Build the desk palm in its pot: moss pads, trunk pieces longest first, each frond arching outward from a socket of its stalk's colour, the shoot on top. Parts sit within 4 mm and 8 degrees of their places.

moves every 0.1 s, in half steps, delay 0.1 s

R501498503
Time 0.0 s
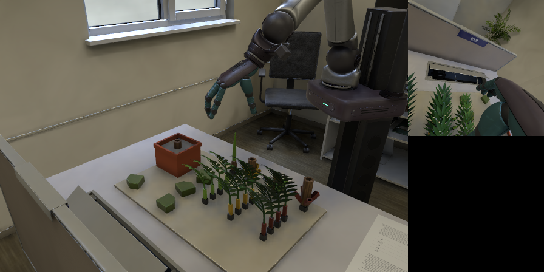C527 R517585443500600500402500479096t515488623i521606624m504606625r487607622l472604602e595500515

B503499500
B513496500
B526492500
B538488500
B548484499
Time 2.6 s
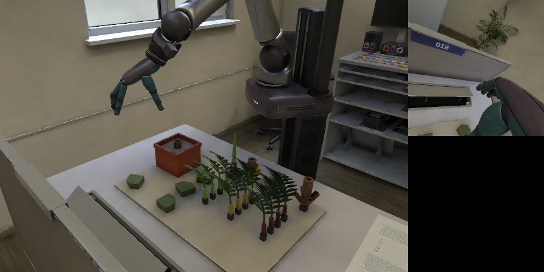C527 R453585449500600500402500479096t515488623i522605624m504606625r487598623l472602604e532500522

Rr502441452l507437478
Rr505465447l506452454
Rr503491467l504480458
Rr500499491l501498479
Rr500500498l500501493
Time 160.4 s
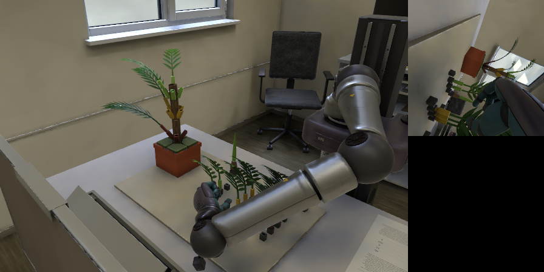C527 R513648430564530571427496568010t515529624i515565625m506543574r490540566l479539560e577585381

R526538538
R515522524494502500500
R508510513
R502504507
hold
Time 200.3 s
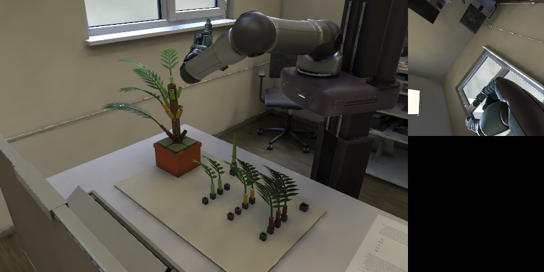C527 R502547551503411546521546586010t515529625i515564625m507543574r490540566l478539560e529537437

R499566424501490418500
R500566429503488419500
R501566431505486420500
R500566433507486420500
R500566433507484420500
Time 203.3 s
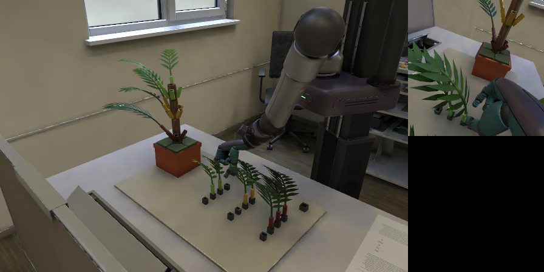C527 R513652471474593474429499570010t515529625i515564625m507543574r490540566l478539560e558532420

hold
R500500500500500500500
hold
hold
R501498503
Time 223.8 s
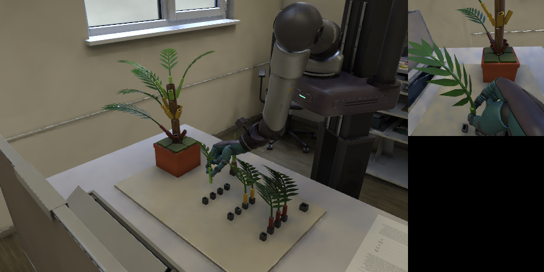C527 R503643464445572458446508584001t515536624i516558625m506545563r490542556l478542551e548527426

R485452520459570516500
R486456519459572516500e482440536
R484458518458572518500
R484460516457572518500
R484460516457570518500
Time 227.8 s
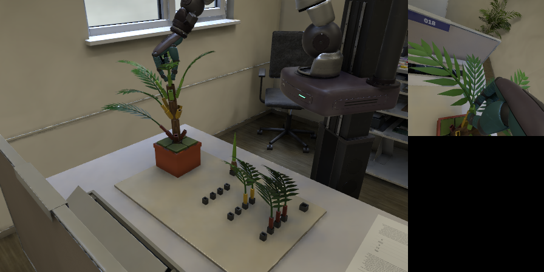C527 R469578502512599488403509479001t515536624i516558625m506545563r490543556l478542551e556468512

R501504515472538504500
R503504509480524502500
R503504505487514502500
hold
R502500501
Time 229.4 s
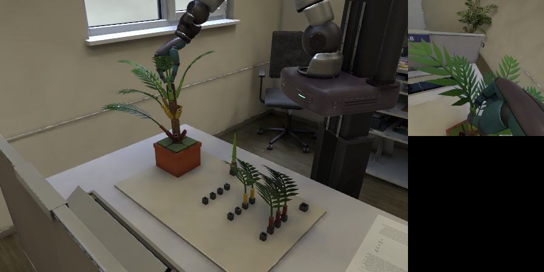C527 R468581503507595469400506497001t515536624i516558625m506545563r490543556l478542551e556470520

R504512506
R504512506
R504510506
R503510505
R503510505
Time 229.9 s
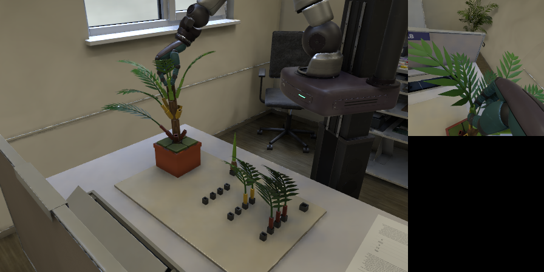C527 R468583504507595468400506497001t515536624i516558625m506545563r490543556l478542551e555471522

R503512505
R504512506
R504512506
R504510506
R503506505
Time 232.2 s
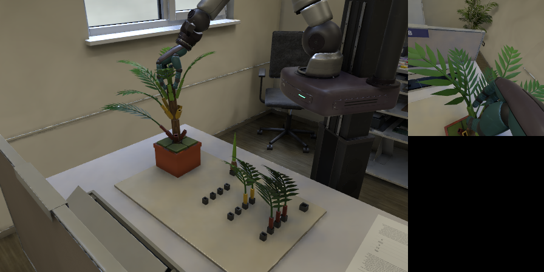C527 R469587506507595468400506497010t515529624i515564625m507544566r490542558l478540553e553473525

R501482504m500498505l500500503
R501464511m500498504r500498503l500500502
R499446516m500499504
R495436515502496501500r500499503
R485430508501490503500r500500502l501500501
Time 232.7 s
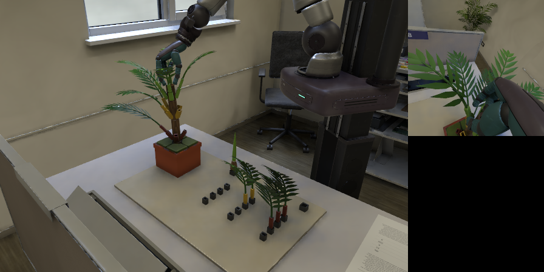C527 R468581507507595468400506497010t515528624i515565625m507542572r490539564l478540558e557470521

R473428493501482503500m500501501
R459428472503470505500r500501501
R445430449504456508500r500501501l500499501
R434440424506442508500
R429454406508432507500
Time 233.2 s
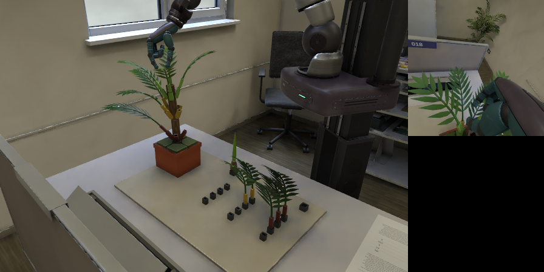C527 R460566503510596472403503478011t515528624i515565625m507543574r490540566l479539559e555470518

R435478393509428505500
R447500389510428501500
R469526387509430497500
R486548386513430494500
R506568391513434492500
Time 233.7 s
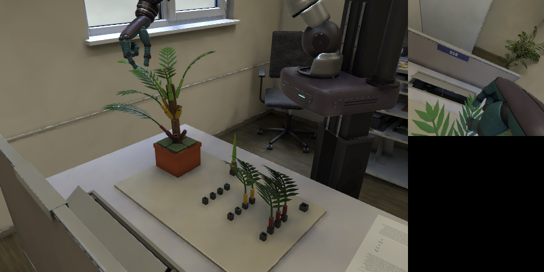C527 R449565481520597487427506432011t515528624i515565625m507543574r490540566l479539560e536481516

R521578393514436488500
R539586403515442486500
R551590411515444486500
R566596418515446486500
R577600422518444485500
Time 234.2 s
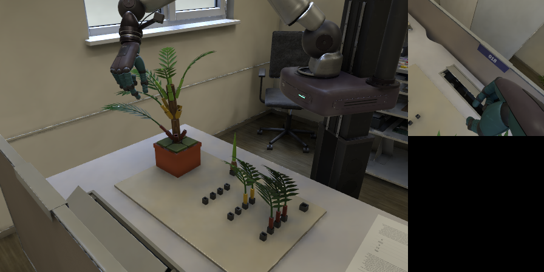C527 R454580462529595507461518410011t515528624i515565625m507543574r490540566l479539560e524491508

R588604427518444483500
R595606432516446482500
R599606439515448480500
R604608445513448479500
R606608452511450478500
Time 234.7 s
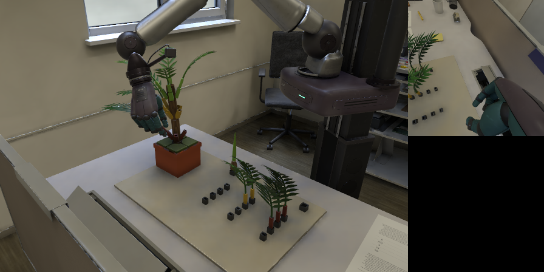C527 R474604446534588533506533406011t515528624i515565625m507543574r490540566l479539560e514504492

R608610459510450476500
R607610467506452475500
R609610476505454472500
R607610486500458468500
R609606495496462467500
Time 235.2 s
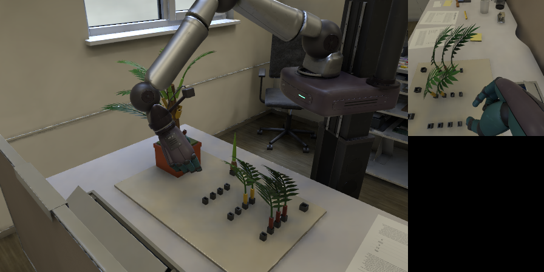C527 R497628439534579551545533417011t515528624i515565625m507543574r490540566l479539560e509521480

R603600506492468466500
R599590513488472467500
R588578522485480468500
R576566526482486471500
R559550525485492476500
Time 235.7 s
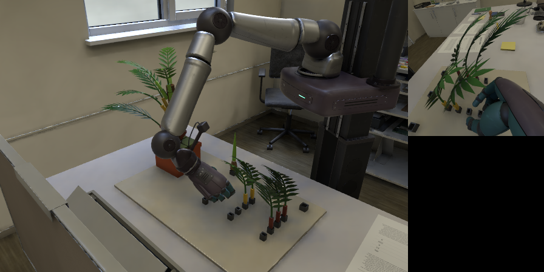C527 R518648441541574553568514428011t515528624i515565625m507543574r490540566l479539560e505540478

R544534520488496484500
R529520514493498489500
R518512510494500494500
R510506507
hold
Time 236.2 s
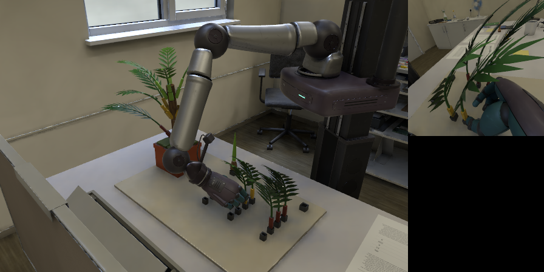C527 R525654444548573549571501429011t515528624i515565625m507543574r490540566l479539560e504547481

hold
hold
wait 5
R508510513501498498500
R516520522
R521528528
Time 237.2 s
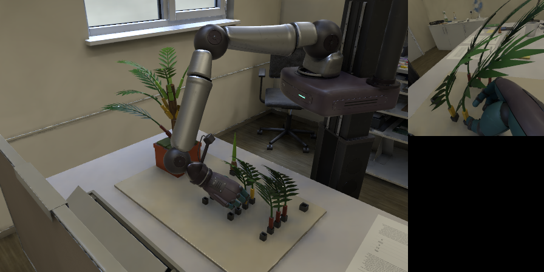C527 R526655445548573549571500430011t515528624i515565625m507543574r490540566l479539560e504547481

R521528526
R513520517
R508510509
hold
Rt500505500i500495500
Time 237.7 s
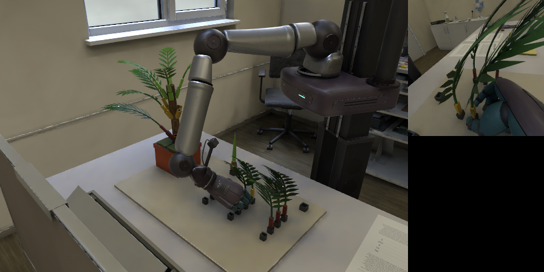C527 R529660449548572549571500430011t515528624i515565625m507543574r490540566l479539560e503550482

hold
Ri500495500
Rt500504500i501494500
Rt500504500i501494500
Rt500504500i501494500
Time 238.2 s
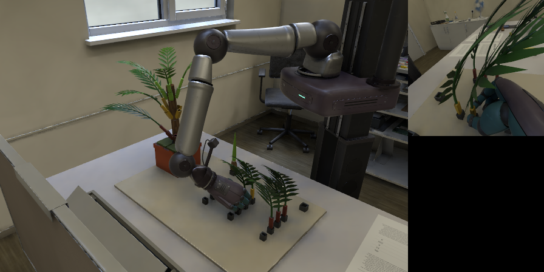C527 R529660448548572549571500430002t515534625i516558626m507543574r490540566l479539560e503550482

Rt500503499i500496498
Rt500507497i501492496m500500498r500500498l500501498
Rt501512496i502488495m500500497r500500497l501500497
Rt501512496m500500497l501501497
Rm500500497r500500497l501501497
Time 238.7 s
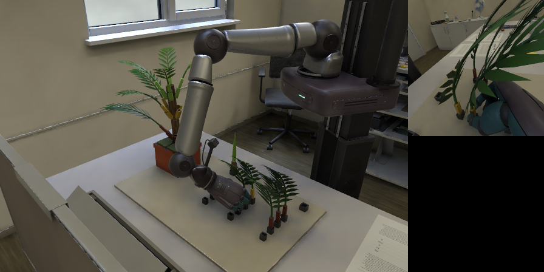C527 R529660449548572549571500430000t515535624i516557625m507543571r490540564l479539557e503550483

Rm500500497r500500497
Rm500500497l500500498
Rm500500497r500500497l500500498
hold
Rm500500497r500501497l500501498
hold
R501490503m500500497r500501498l500501498
R498476499503500497500
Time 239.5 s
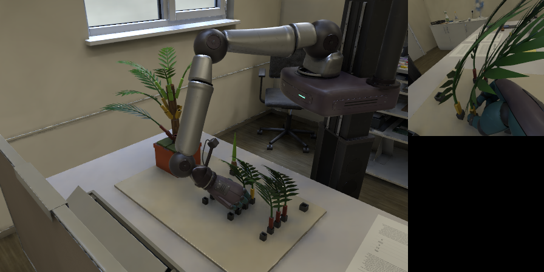C527 R529660448548572549571500430000t515535624i516557625m507544565r490541558l478541553e503550483

R496462499506500494500
R497456497509500492500t502511496m500501499r499501499l500501499
R490462499509500497500
R482476503508500507500
R464490507508498520500
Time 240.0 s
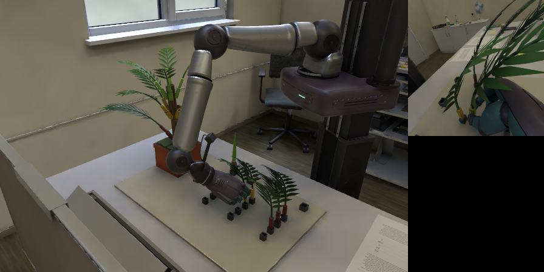C527 R528652448550568553571501430001t515535624i516557625m507545563r490542556l478542551e504546481

R446498510511498533500
R424498515512496542500
R403492521513492546500
R392480530511486544500
R389466538511478539500
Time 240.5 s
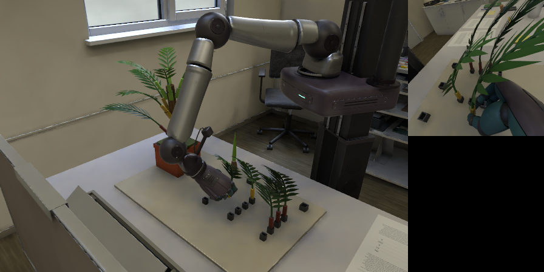C527 R515652450534574559570522432001t515535624i516557625m507545563r490542556l478542551e505538478

R398452549509468532500
R411442562508458528500
R429432576510446522500
R450422585512434514500
R467412590517426505500
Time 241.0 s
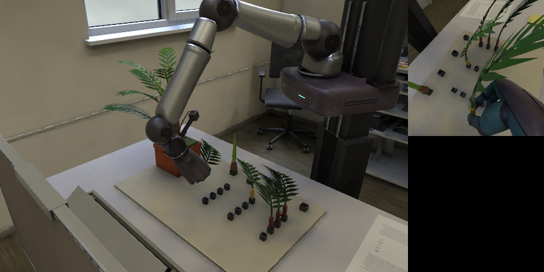C527 R493642461500574567576543452001t516535624i516557625m507545563r490542556l478542551e508525476

R481404593522422497500
R489400593528422490500
R494396591534424486500
R495394587538428481500
R496394585541430477500
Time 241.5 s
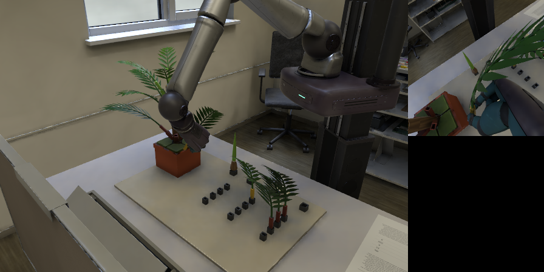C527 R486622480463564568589545506001t516535624i516557625m507545563r490542556l478542551e516507475

R494396584543434476500
R493400582546436475500
R491416575545442477500
R489438561543450478500
R489466547537460482500
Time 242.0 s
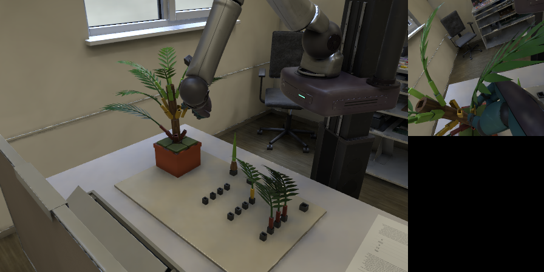C527 R483601497440552561578521559001t516535624i516557625m507545563r490542556l478542551e526494474

R490490532528472486500
R494502519518482491500
R499504510509492497500
hold
hold
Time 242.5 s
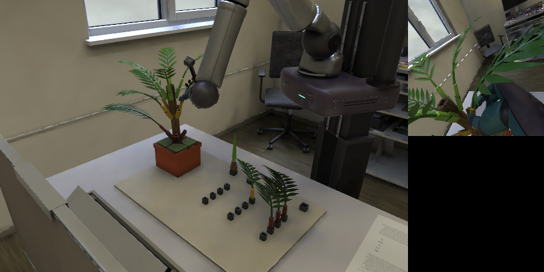C527 R481597504433547557565500576001t516535624i516557625m507545563r490542556l478542551e526495471

R501500503
hold
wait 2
R501502503501502498500
R499506502504506495500
R497508503506510494500
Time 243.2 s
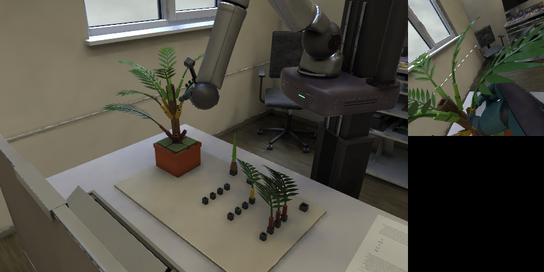C527 R481598504434547559566499575001t516535624i516557625m507545563r490542556l478542551e526496470

R495512503509510492500
R494512504506510494500
R494512504
R496510507
R498510508
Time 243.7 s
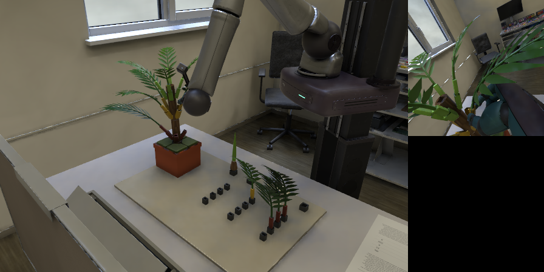C527 R480600504439547564570493571001t516535624i516557625m507545563r490542556l478542551e522501469

R498512508
R498512508
R498512506
R498510506
R498510506
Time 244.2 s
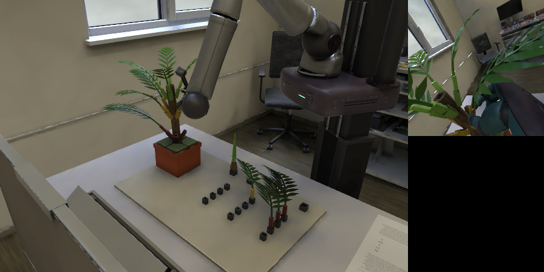C527 R479603505439547564570493571001t516535624i516557625m507545563r490542556l478542551e521503469

R498510508
R498512508
R498512508
R498510506
hold
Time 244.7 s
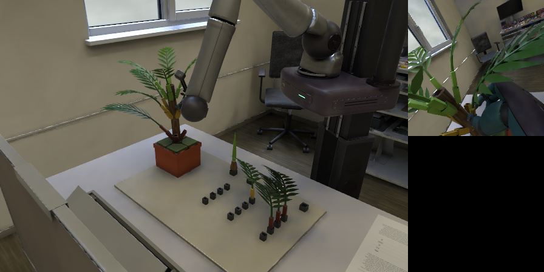C527 R478605506439547564570493571001t516535624i516557625m507545563r490542556l478542551e520505469

hold
hold
Rt501508498i502491497r500501500
Rt500503499i500497499
Rt500499500i500501500r500499500
Rt500497500i499503500r500499500
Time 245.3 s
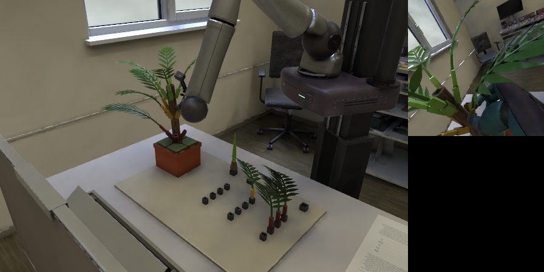C527 R478606506439547564570493571002t516534624i516558626m507545563r490542556l478542551e520505469

Rt500495500i499505500
hold
Rt500498500i500504500m500500502r500499502l500499501
Rt500499500i500503500m500499505r500498503l501497503
R504498501m500499504r500499506l500498504
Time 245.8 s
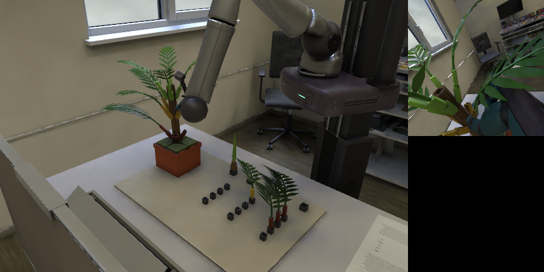C527 R478606506439547564570493571009t516530624i515564626m507544565r490541558l478541552e519505469

R511500493m499499507l501498506
R521500481m499500504r500500503
R530502472m499501504r500500502l501500504
R536502467m500500502r500500502l500500502
R536504467m500500502r500500502l500500502
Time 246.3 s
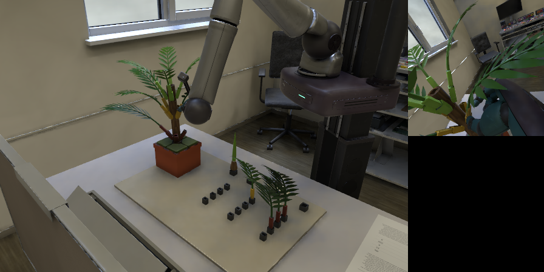C527 R482606502439547564570494571010t516530624i515565626m506544572r490540564l479539559e521505467

R533502469m500500502r500500502
R523502480m500500502r500500502
hold
hold
hold
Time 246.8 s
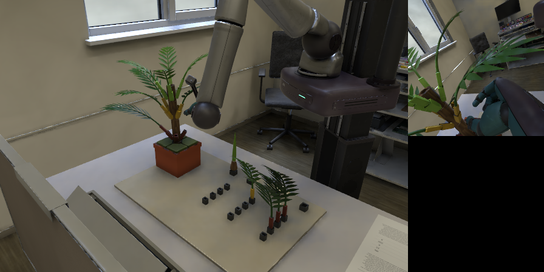C527 R486607498439547564570493571010t516530624i515565626m506543574r490540566l478539560e522505464

R504502493504508495500
R507506483506516487500
R510514468509528478500
R513520458511540472500
R517528447511552466500
R521534442508560463500
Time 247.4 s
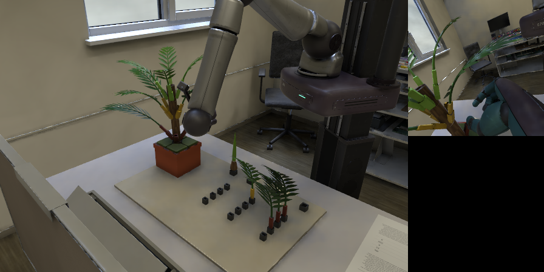C527 R488609493454549574578483560010t516530624i515565626m506543574r490540566l478539560e519512463

R521542440501564465500
R524548445495564471500
R524550451490560480500e483588493
R526552458487554488500e502574469
R527558456482554496500e506558475
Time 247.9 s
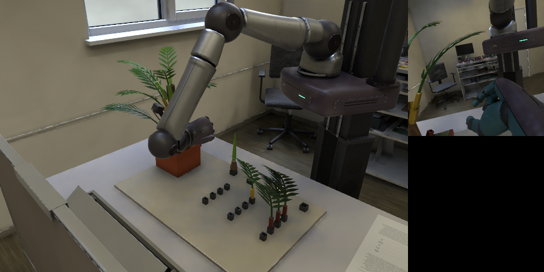C527 R495619480507555583590461518010t516530624i515565626m506543574r490540566l478539560e512536461

R532568453475556505500
R536584453471558518500
R545596451470560528500
R555598446476560536500
R564592443484560537500
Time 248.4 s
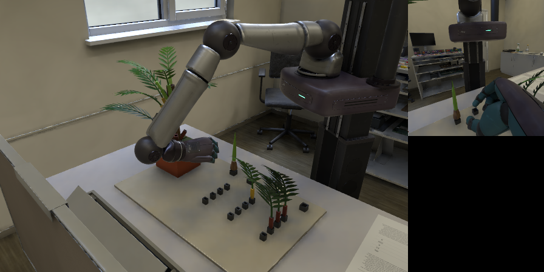C527 R504636469532570564594470486010t516530624i515565626m506543574r490540566l478539560e509542465

R572578439499558535500
R578564439512558529500
R583548443523556520500
R585536450528552511500
R577524462527544502500e509506478
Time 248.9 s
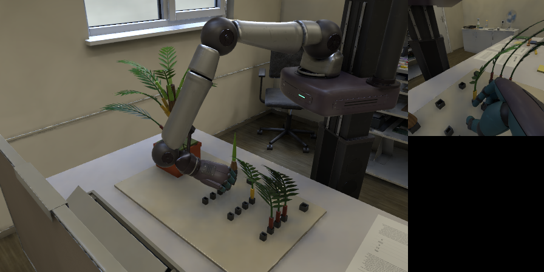C527 R520652456540575553585492448010t516530624i515565626m506543574r490540566l478539560e509541465

R565518473524534497500e507510483
R547510486516524497500e503510490
R532506493509516497500
R517502499505508497500
hold
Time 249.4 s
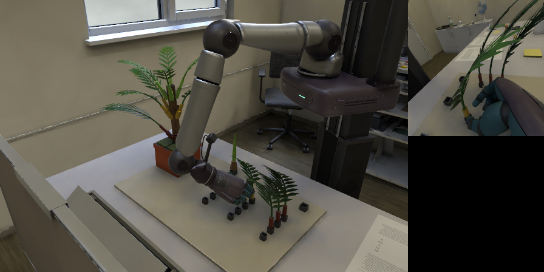C527 R531654451552567554572500430010t516530624i515565626m506543574r490540566l478539560e510542463

hold
hold
R510510509497500501500
R518520516
R524528522
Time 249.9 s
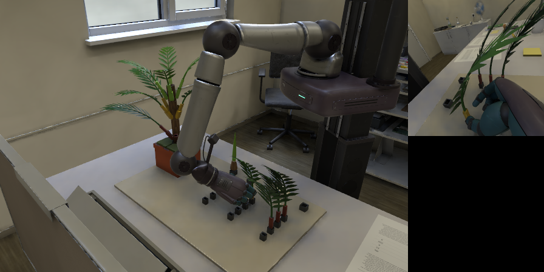C527 R533656452552567553571500430010t516530624i515565626m506543574r490540566l478539560e510543463

R522528524
R515518518
hold
hold
Rt499503501i500494500
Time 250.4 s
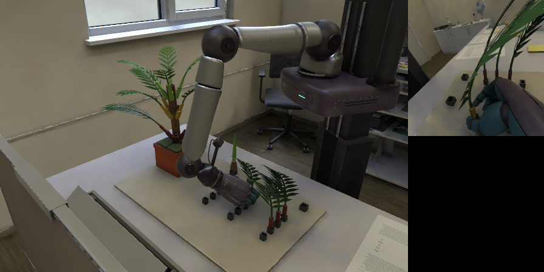C527 R536660455552567553571500430010t516530624i515565626m506543574r490540566l478539560e509545464

R501500503
Rt499504501i500494500
Rt500505500i501494500
Rt500506500i501494500
Rt500503499i500496499
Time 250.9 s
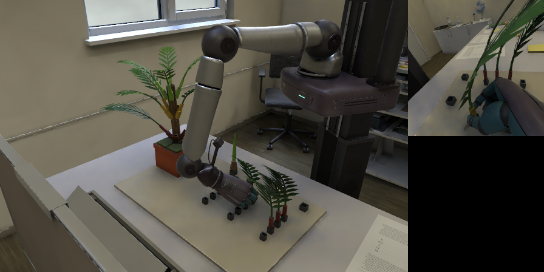C527 R536660455552567553571500430002t515534625i516558626m506543574r490540566l478539560e509545464

Rt501506498i501494498r500500499l500500499
Rt501511496i502490496m500500497r500500497l501500497
Rt501514495i502487495
Rm500500497r500500497
Ri502487495m500500497r500500497l501501497
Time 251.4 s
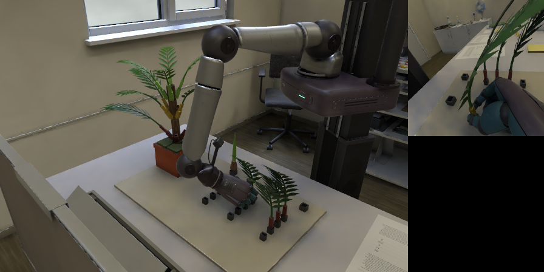C527 R536660455552567553571500430000t515535624i516557626m506543571r490540563l479539557e509545464

Rm500500497
Rm500500497r500500497
Rm500500497r500501497l500500498
hold
R502490501m500500497r500501497l500500498
R500474500
R500458500t502514496m500500497r500501498l500501498
